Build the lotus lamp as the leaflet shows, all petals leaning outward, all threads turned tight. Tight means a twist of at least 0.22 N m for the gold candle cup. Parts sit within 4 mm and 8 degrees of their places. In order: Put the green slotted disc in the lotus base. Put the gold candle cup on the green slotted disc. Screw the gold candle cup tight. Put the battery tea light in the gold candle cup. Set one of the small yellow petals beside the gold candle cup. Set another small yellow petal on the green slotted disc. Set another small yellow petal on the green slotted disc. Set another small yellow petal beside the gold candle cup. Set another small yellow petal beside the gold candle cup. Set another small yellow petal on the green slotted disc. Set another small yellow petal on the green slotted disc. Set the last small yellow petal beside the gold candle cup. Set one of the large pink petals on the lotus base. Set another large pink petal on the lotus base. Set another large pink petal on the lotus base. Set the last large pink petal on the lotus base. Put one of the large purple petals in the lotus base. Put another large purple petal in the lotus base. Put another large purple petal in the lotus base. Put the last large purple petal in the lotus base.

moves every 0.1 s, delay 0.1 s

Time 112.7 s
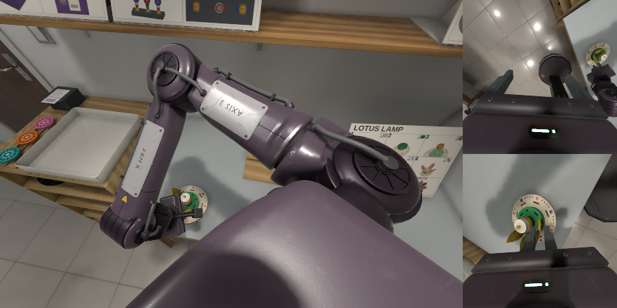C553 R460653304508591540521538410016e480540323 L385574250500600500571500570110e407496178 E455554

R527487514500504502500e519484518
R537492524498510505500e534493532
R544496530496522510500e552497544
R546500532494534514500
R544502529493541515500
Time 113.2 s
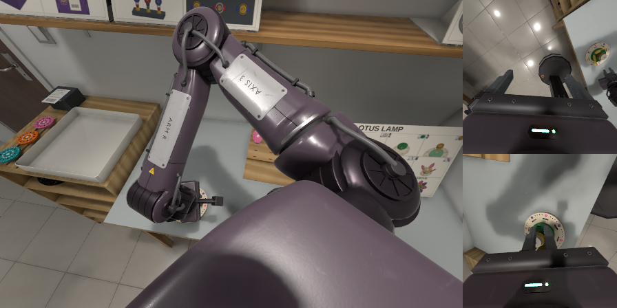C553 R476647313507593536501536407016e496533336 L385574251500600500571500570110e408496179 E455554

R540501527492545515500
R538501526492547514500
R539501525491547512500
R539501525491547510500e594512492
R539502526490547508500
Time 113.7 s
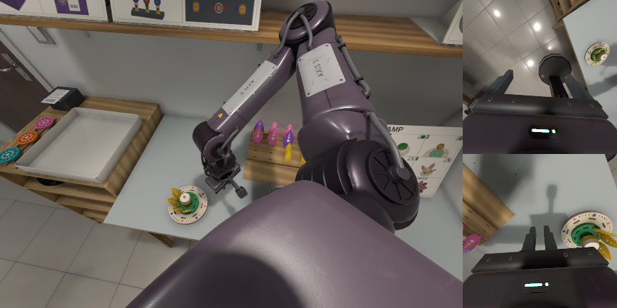C553 R498648328503599516422513439016e546535349 L385574250500600500571500570110e407496178 E455554

R537502525490547506500e579532472
R536501524490546503500e562533469
R538501525489546501500
R538500526489547499500
R538500526488548497500e518505485
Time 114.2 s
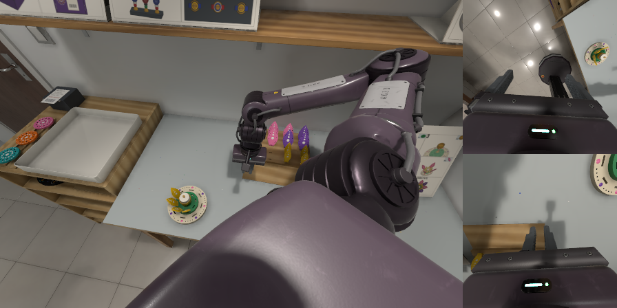C553 R518649342498600495403500523016e585549333 L385574250500600500571500570110e407496178 E455554

R538501525488547495500e509499493
R538501525488546493500
R538500525487546491500
R538499527487545489500
R540500527487543487500
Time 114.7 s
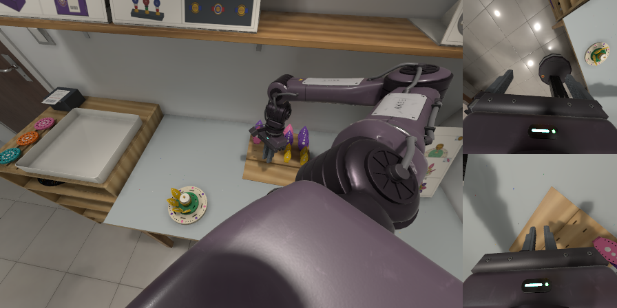C553 R540650357494596474461522589016e591552328 L385575250500600500571500570110e406496178 E455554

R541500528490534489500e480498517
R539501527493523492500e478501518
R534502523496513495500e478502517
R527503518
R520504512
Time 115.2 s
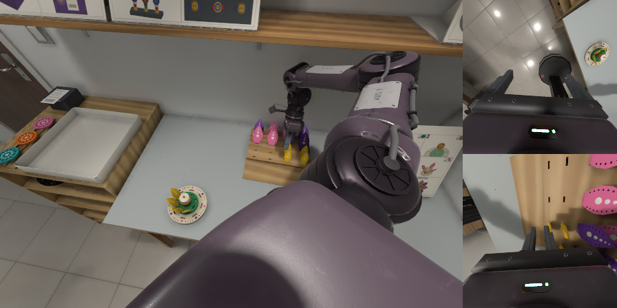C553 R561650372491591460518541590016e581550336 L385574250500600500571500570110e407496178 E455554

R513505507
R507503502
hold
hold
R500499499
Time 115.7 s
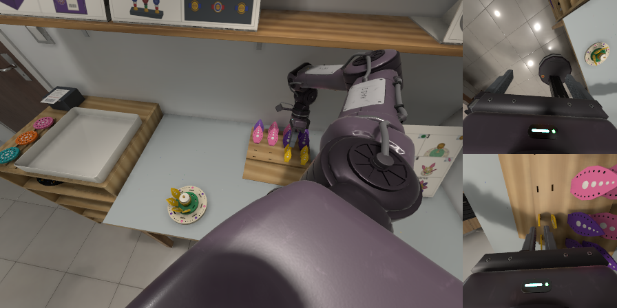C553 R568652376492592461518540590016e576551339 L385574250500600500571500570110e407496178 E455554

hold
R500500498
R499508494
R498517490500501500500
R497521488
R497520489
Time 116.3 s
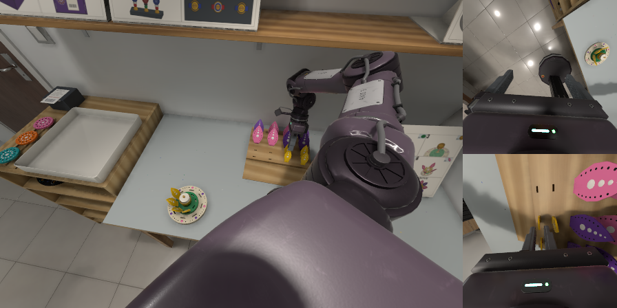C553 R567658374492591460519540589016e577552339 L385574250500600500571500570110e407496178 E455554

R499514492
R499508495
R499503497
hold
hold
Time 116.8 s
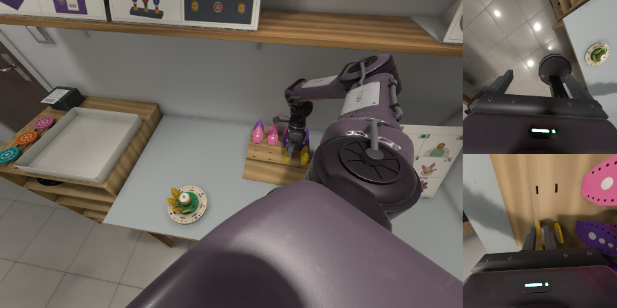C553 R566664371491592461519540589016e577553339 L385574250500600500571500570110e407496178 E455554

R500499499500500500484
hold
hold
hold
hold
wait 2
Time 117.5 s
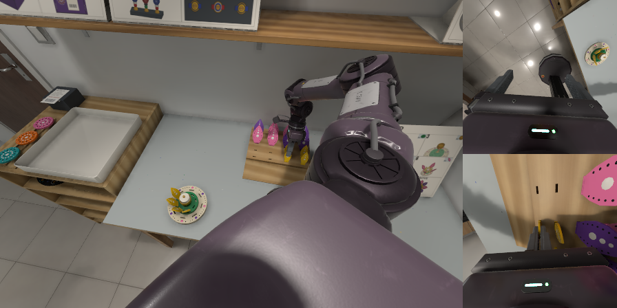C553 R566664371491591460519541589003e576553339 L385574250500600500571500570110e407496178 E455554

R501495499
R501491500
R500487500
R498485498
R489483491
R478482484
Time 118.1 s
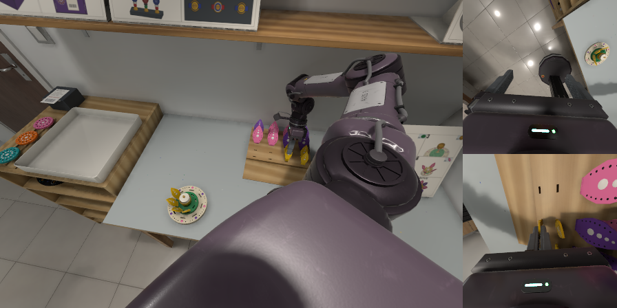C553 R566659371491592461519540590003e579552337 L385574250500600500571500570110e407496178 E455554

R464485479500498500500
R453490477501496500500
R446495478501494500500
R444498479501492500500
R444499479501491501500
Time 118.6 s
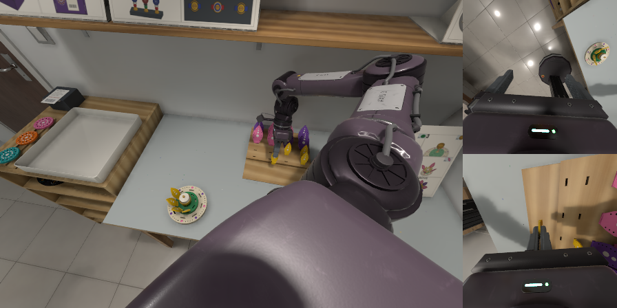C553 R545653362494592462514539591003e583550335 L385574250500600500571500570110e406496178 E455554

R444499480502490501500
R445500480502490500500
R445500479502491501500
R444499479501491501500
R444499480501490500500e452500516
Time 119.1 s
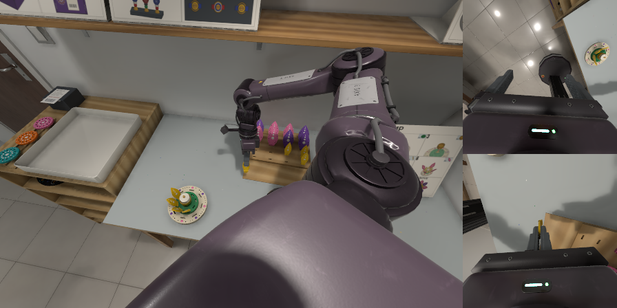C553 R514654351501593464497536593003e568551343 L385574250500600500571500570110e407496178 E455554

R444500480501490500500e447499514
R444499481501491500500
R444499480501493500500
R445500479501495501500
R450501480
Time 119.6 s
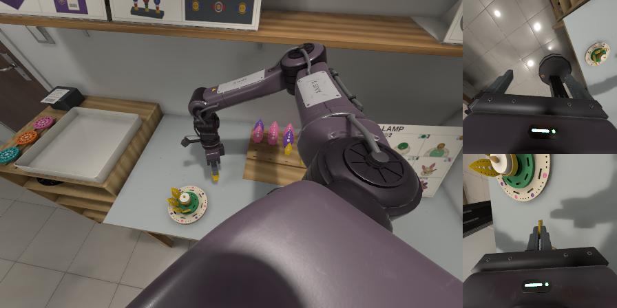C553 R482654341507594466481535592003e541552350 L385574250500600500571500570110e407496178 E455554

R455500482
R463501484500500500500
R470502486
R480503488
R489503491
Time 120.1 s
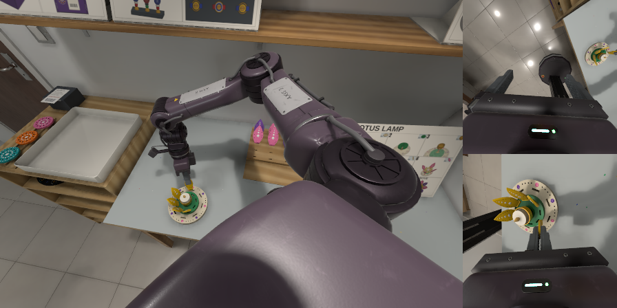C553 R459655331508594467479534592003e520556348 L385574250500600500571500570110e408496178 E455554

R496501495
hold
hold
hold
R501502500
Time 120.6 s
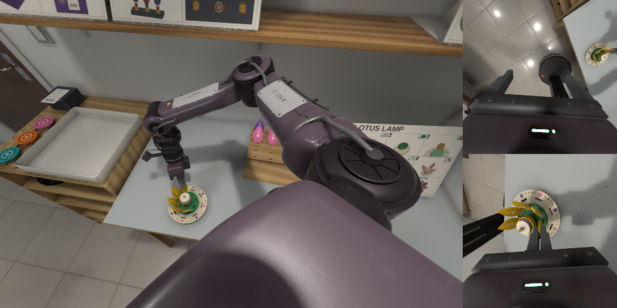C553 R455656329508594467479534592003e517557347 L385574250500600500571500570110e407496178 E455554

R501504500e495499498
R502505500
R501505500
hold
hold
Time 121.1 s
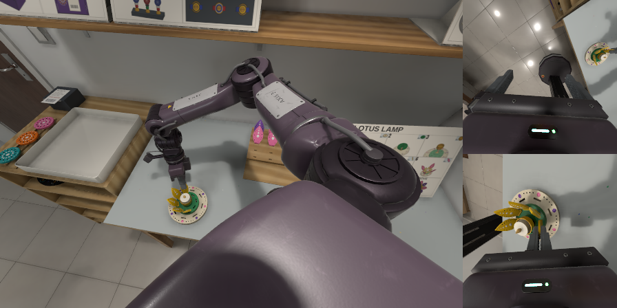C553 R455659329508594467479534592003e516558346 L385575250500600500571500570110e407496178 E455554

hold
R501503500498500500500
R501507501496500500513
R501505501497500500500
hold
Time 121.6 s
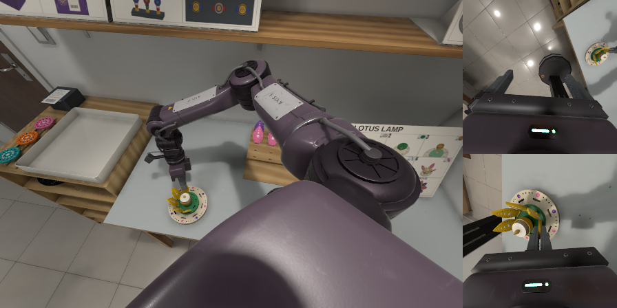C553 R455660330508593464479537590003e515559346 L385575250500600500571500570110e407496178 E455554

hold
hold
R501500499500500500500
R501499499
R501493501
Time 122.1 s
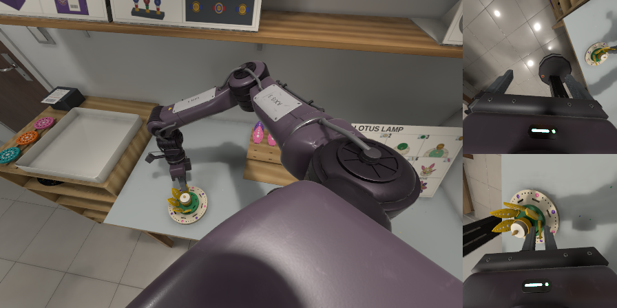C553 R455661330508593463479538590016e514560346 L385575250500600500571500570110e407496178 E455554

R500487504
R499482507
R502479509
R512480512e509486504
R525485515e518483506
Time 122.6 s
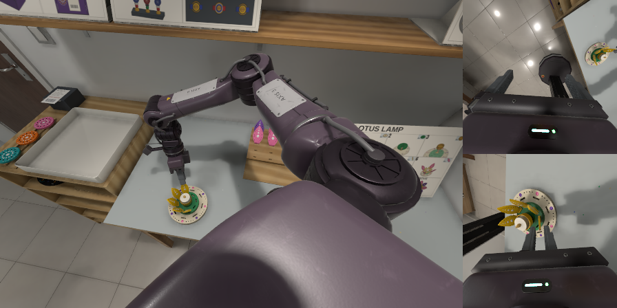C553 R456652334508593463479538590016e516556347 L385575250500600500571500570110e407496178 E455554

R539494520500501500500e528487508
R548501524500503501500e538492508
R552504525500506502500
R554503524500508502500
R553502524500509502500
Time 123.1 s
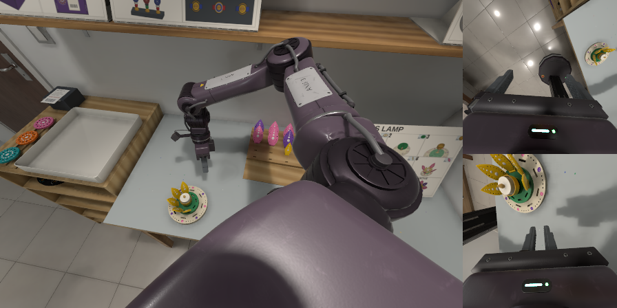C553 R479651346503593463484537591016e536549350 L385574250500600500571500570110e407496177 E455554

R553501523500509503500
R553500522500509503500
R553499522500510503500
R553497523500510503500
R553496523500509502500
